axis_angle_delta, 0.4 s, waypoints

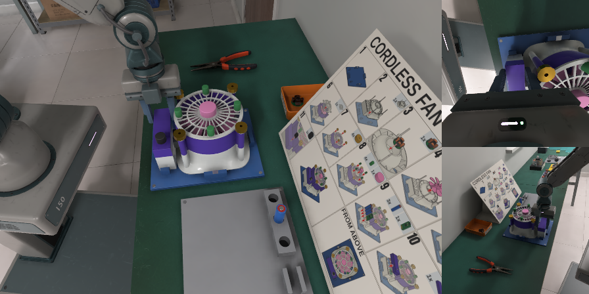R 399 114 74, 0 0 -100, 98 22 0, 42. Camera 605 -335 542, -10 61 -78, 99 10 -5

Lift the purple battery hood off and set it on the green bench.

position: 0.0 0.0 0.2; rotation: 0.99 -0.10 -0.08 0.3; gripper: 0.0
